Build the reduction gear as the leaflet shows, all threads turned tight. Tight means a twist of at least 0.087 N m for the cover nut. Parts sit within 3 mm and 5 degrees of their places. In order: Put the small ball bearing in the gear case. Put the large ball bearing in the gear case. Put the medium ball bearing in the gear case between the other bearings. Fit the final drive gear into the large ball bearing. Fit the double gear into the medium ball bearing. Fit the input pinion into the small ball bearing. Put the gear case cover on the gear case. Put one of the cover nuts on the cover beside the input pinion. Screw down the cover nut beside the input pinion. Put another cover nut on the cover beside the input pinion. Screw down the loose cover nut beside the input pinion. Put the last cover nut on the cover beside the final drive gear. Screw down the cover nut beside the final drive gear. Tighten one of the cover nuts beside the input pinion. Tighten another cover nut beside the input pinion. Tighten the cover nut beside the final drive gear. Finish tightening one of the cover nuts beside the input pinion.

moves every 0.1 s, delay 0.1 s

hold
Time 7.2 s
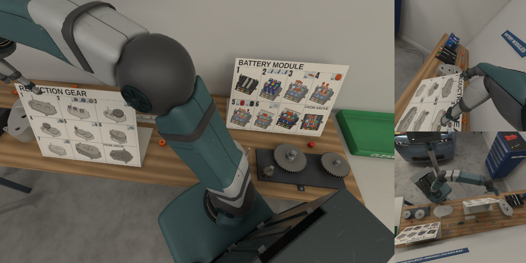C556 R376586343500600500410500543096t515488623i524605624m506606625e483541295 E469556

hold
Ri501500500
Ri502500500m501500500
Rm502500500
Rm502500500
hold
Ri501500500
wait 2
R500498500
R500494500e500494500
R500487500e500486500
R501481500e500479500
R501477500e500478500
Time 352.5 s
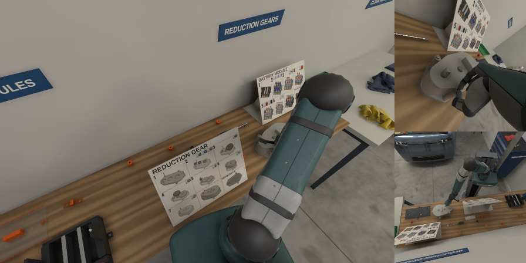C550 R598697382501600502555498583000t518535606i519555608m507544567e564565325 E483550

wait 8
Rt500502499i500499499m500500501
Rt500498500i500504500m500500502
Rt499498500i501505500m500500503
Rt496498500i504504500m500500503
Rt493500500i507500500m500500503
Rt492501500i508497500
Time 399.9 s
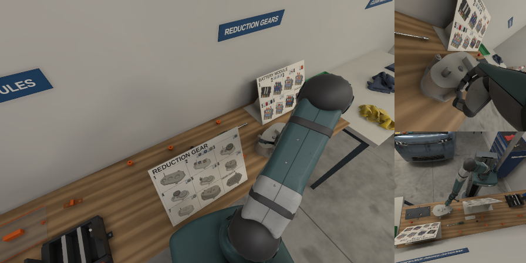C550 R598698382501600502555498583000t517535606i519555608m507544572e565565326 E483550

Rt502499499i499504500
R500501500t502498499i499505500
Rt499498499i501504500
Rt494499500i505501500
Rt490500501i508498500
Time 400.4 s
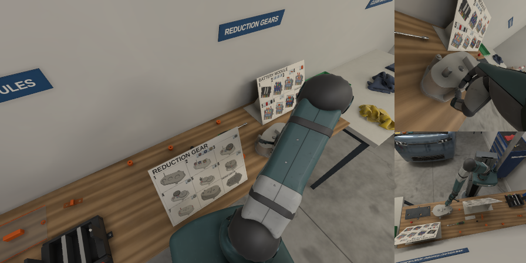C550 R598698382501600502555498583004t519533605i519560608m507544572e565566326 E483550

Rt490502501i508497500
Rt494503500i504496499
Rt500505499i500495499
Rt504506498i497493498
Rt505506499i496493499
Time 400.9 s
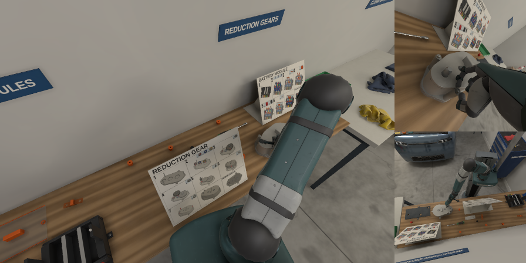C550 R598698382501600502555498583000t509537606i526555607m507544572e565566326 E483550

Rt504503500i497496499
Rt505503499
Ri497496497
Rt506503498i496497497
Rt506504497
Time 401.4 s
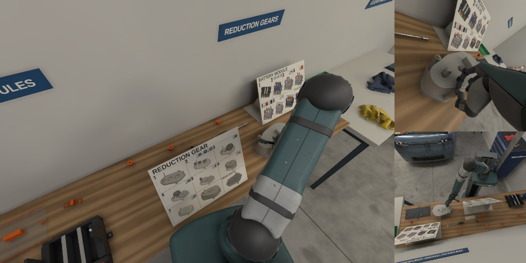C550 R598698382501600502555498583000t512536607i524554609m507544572e565565326 E483550

Rt506504497i496496497
Rt506504497
hold
Rt505505498i500496498
Rt503499500i500502500
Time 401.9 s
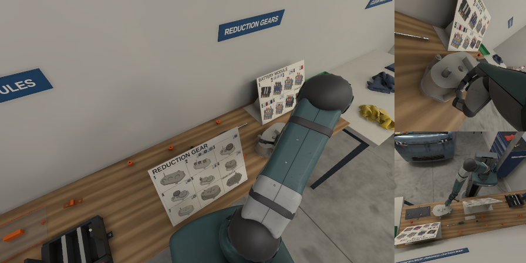C550 R598698382501600502555498583000t517535606i519555609m507544572e565566326 E483550

Rt503498500i499505500
Rt501497499
Rt496498500i503503500
R501499500t491500500i507499499
Rt489502500i509497499
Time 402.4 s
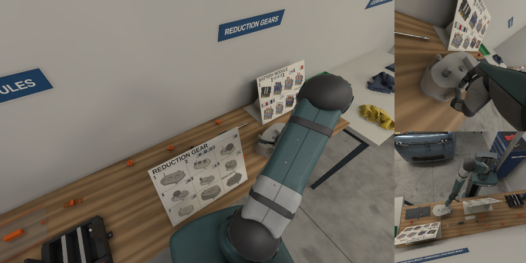C550 R598698382501600502555498583004t518533606i520560609m507544572e565566326 E483550

Rt492503500i506496499
Rt498504500i502495500
Rt503506499i498494499
Rt505507499i496493499
Rt504504499i496495498
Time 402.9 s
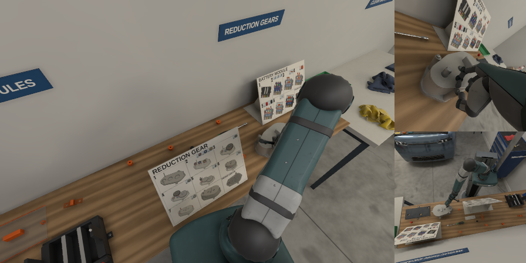C550 R598698382501600502555498583000t510537606i526553607m507544572e565566326 E483550

Rt505503499
Ri497497497
Rt506503498i497497497
Rt507503498i497497498
Ri497497498
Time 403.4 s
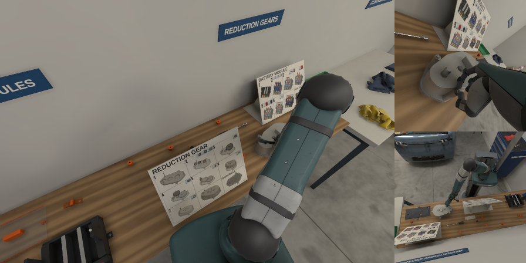C550 R598698382501600502556498583000t511537606i523554608m507544572e565565326 E483550

Rt508503498i497497498
Rt508503498
hold
Rt507498500i499502500
Rt508497499i499505500
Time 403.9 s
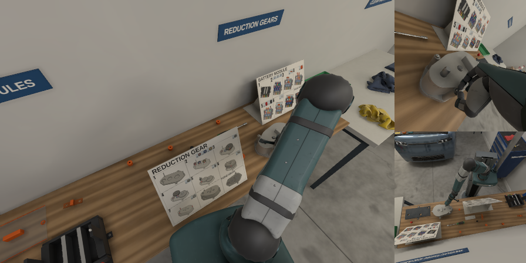C550 R598698382501600502556498583000t512536606i519554608m507544572e564566326 E483550

Rt508496499i499506500
Rt503498499i501505500
Rt494499500i505501500
R501500499t490501501i509498500
Rt490502501i508496501
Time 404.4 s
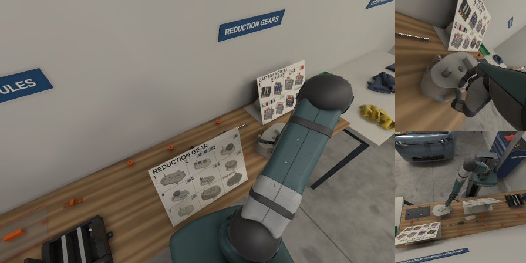C550 R598698382501600502555498583004t516533605i521560608m507544572e565566326 E483550

R500500500t495503500i504495500
R500500500t500505499i499494499
Rt504507499i496493498
Rt505506499
Ri497496498
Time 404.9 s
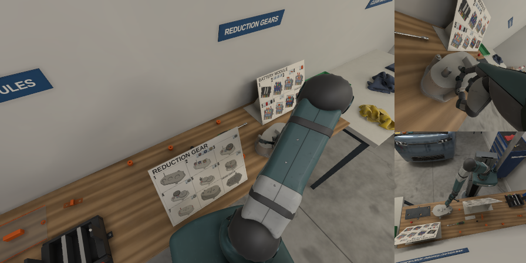C550 R598698382501600502555498583000t510538606i526553608m507544572e565566326 E483550

Rt505503499
Ri496496497
Rt507502498i496497497
Ri496497497
Rt508503498i497497498
Rt509503498
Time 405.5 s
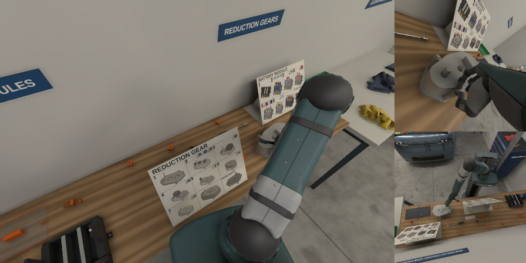C550 R598698382501600502556498583000t511537606i522554608m507544572e565565326 E483550

hold
Rt507503498
Rt507501499i499500499
Rt507498499i498504500
Rt508497499i499506500
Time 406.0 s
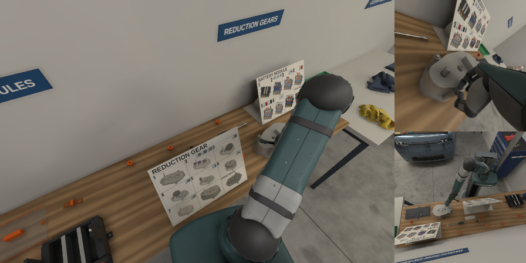C550 R598698382501600502556498583000t513536606i519554608m507544572e564565326 E483550

Rt503497500
Rt500498500
Rt498499500
Ri501500500
Rt501500500i500501500
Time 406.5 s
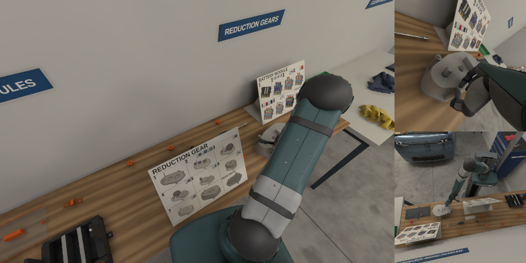C550 R598698382501600502555498583005t519532605i518560608m507544572e565566326 E483550

Rt500500501m500500501
Rt499499501i499502500m499500502
Rt498500501i499500500
R500500500499498499500
R500500501498495497500m500500501
R500501501498495497500
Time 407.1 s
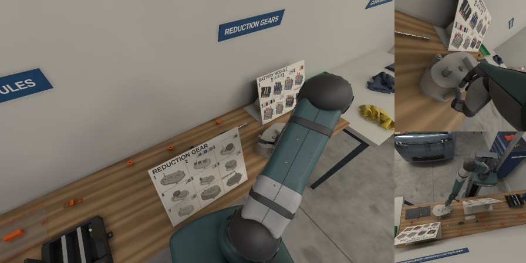C550 R598698382502600501554498584006t518532607i518561608m506543574e565566326 E483550

R500501500499497498500
hold
hold
Rt500502500i500497500
Rt500505500i501495500
Ri501495500
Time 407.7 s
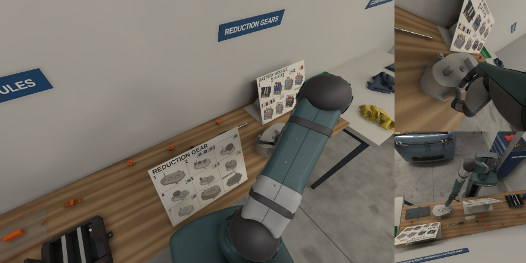C550 R598698382505600500550498586005t517532607i518561608m506543574e565566326 E483550

Rt500499500i501494500
Ri500495500
Rt500499499i500499499
Rt501504498i501498498m500500499
Rt501506498i501497498m500500498
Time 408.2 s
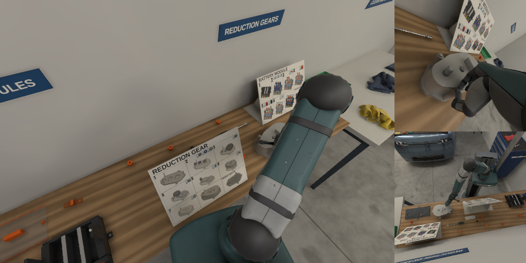C550 R598698382505600500550498586001t517533606i519555608m506543574e565566326 E483550

Rm500500497
Rt500504499
hold
Rm500500499
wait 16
R500500500502504503500
R501501500503508505500
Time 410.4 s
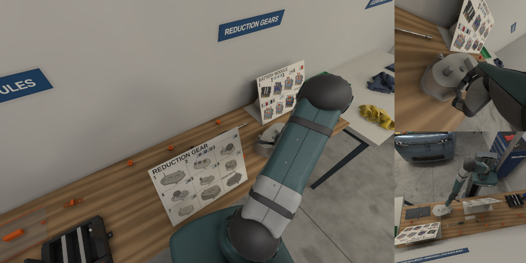C550 R598698382505600500550498586000t517535607i519555608m506543571e565566326 E483550

R501501499504510506500
R501501499504510506500
R501501499505510506500t501505498i500495497m500500499
R500501499505510506500
R500501499505510506500t502506497i501493496
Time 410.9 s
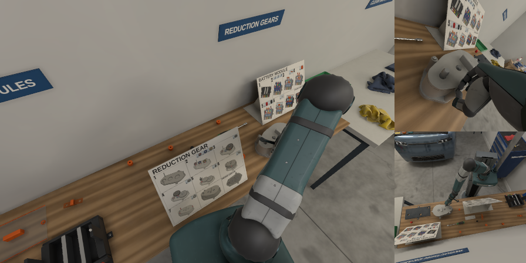C550 R598698382495600507564498577000t517535606i519555608m506543571e565566325 E483550

R500501499505510506500
R500501499506510505500t502508497m500500499
R500501499506510505500t503509496i502492495
R501501499506510505500
R501501499507510505500t503510495i502490494m500500498
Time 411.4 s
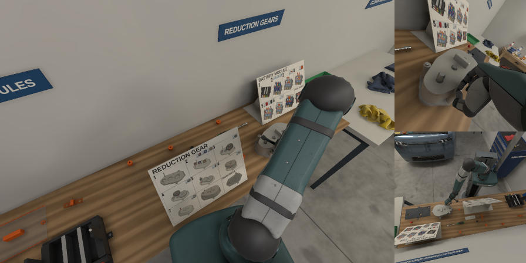C550 R598698382488598518577498564000t516535607i519555608m506544569e566566326 E483550

R500501499507510505500
R500501499507509505500
R500501499507509504500t504511494i502489493
R500501499507509504500
R500501499505506503500t505513493i503488492m500501499
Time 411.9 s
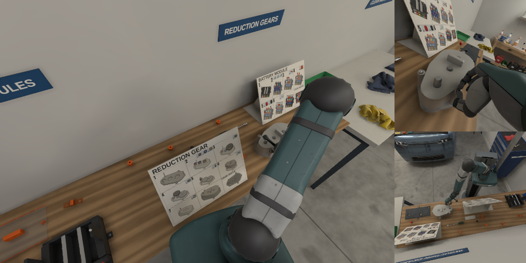C550 R597698382484593533587498549000t515535607i518555608m506543568e567567326 E483550

R500501500
Rt505514493i503487492
hold
R500500500t505515492i503486491m500500499
hold
Rt505516491i504485490
hold
Rt505517490i504484489m500500499
hold
Rt505518490i504483488m500500498
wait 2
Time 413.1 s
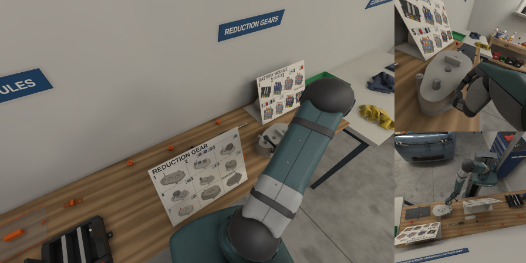C550 R598698382483591538590498544000t516535607i519555609m506544564e567568326 E483550

Rt503509496i502491495
Rt500499500i500501500m500500501
Rt500497500i500502500
Rt500495500i499505500
hold
Ri499504500m500500501
Rt501501500m500499505
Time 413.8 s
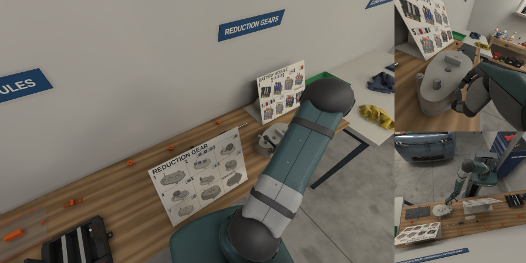C550 R598698382483591538590498545007t516530607i518560609m506544565e568568326 E483550

Rt501502500i500501499m500500506
Rm500500506
Rm500500505
hold
Rt501501500
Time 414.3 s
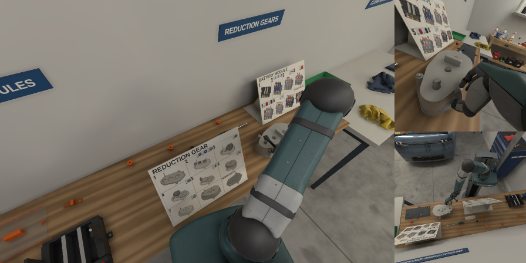C550 R598698382483591538590498545006t517532607i518561608m506544572e568568326 E483550

Rt501499500i500502500m500500501
R500493500t500497500i499503500
R499483500499498499500m500500501
R496474501495494498500
R492467503490489496500i500501500
R489470505486483495500
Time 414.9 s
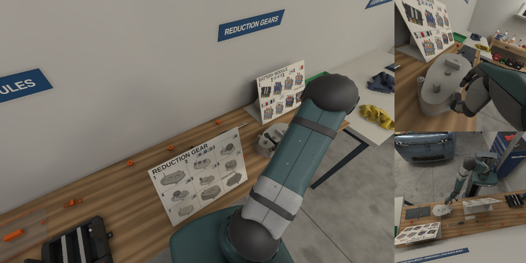C550 R597692382483592535588498548010t517530607i518564608m506543574e565563323 E483550

R486479505483479494500
R484488505482476494500
R483493506483475494500
R483494506484474494500
R482495505484474495500
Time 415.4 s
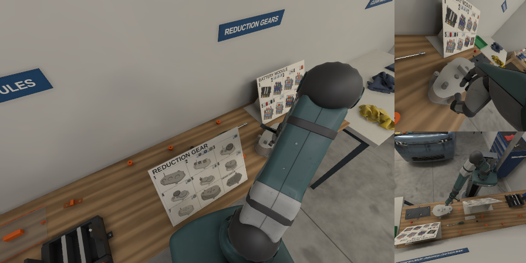C550 R590683383487599501564508576010t517529607i518565608m506543574e557554318 E483550

R480496505484473496500
R480496505485473496500
R479496504486473497500
R479496503486473497500
R478496504487472498500
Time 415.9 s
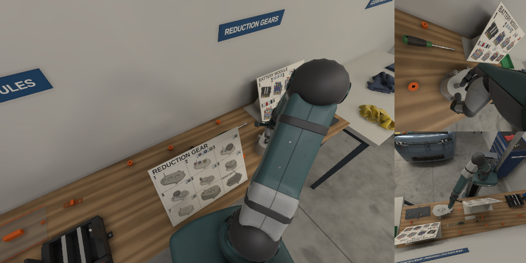C550 R581680384502596471523528593010t517529607i518565608m506543574e552554320 E483550

R478496504487472498500
R478497504488472499500
R477498503488472499500
R477498503488471500500
R477498503489471501500
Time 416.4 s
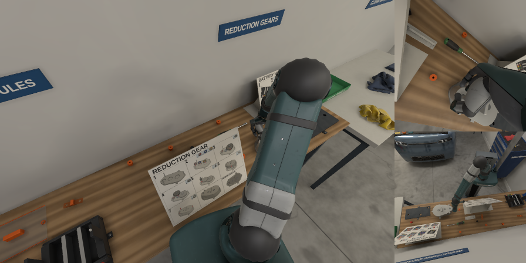C550 R571678385524587457477548585010t517529607i518565608m506543574e547556325 E483550

R477498503489471501500
R477499502489472502500
R477499502490472502500
R477500502490471503500
R477500503490471504500
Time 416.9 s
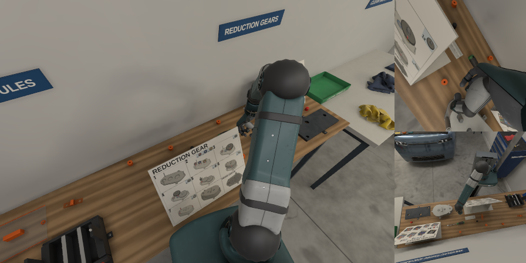C550 R560677386545579459439561551010t517529607i518565608m506543574e541560330 E483550

R477501502490471504500
R478502501490471505500
R478502500490471505500
R477503500491472506500
R477505500491472506500
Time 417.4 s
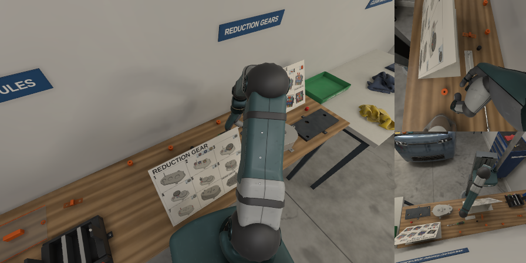C550 R548677388558577473420560501010t517529607i518565608m506543574e535565336 E483550

R477506499491472507500
R477507499491471508500
R478508498492471508500
R477509497492472509500
R477509497492472509500
